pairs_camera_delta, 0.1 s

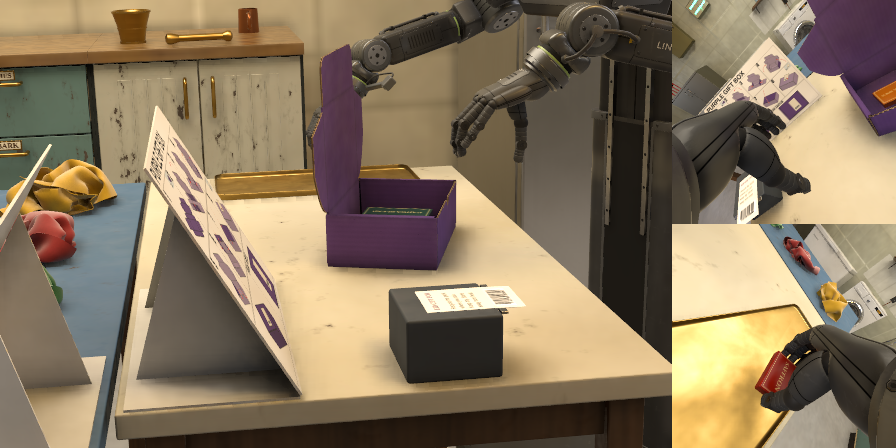R -3 -151 2243, 2 96 27, -85 16 -49, 50, tips 13 7 105, 17 69 105, 3 70 105, -11 70 102, -23 65 92. L 204 -97 1491, -14 96 24, 99 11 13, 70, tips 12 2 104, 17 -81 105, 3 -81 106, -10 -81 102, -23 -81 89. Base. Camera 497, -3 -97 -26

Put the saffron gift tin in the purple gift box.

R: position x=+30 y=+2 z=-60 rotation rx=-0.7 ry=-10.2 rz=-2.6 grip=-15 thumb thumb_x=+0 thumb_y=+22 thumb_z=-3 index index_x=+0 index_y=-13 index_z=-2 middle middle_x=+0 middle_y=-7 middle_z=-1 ring ring_x=+0 ring_y=-2 ring_z=+0 little little_x=+0 little_y=+0 little_z=+0 | L: position x=+0 y=+0 z=+0 grip=+1 thumb thumb_x=+0 thumb_y=+0 thumb_z=+0 index index_x=+0 index_y=+0 index_z=+0 middle middle_x=+0 middle_y=+0 middle_z=+0 ring ring_x=+0 ring_y=+0 ring_z=+0 little little_x=+0 little_y=+1 little_z=+1 | base forward=+0 left=+0 turn_left=+0.0
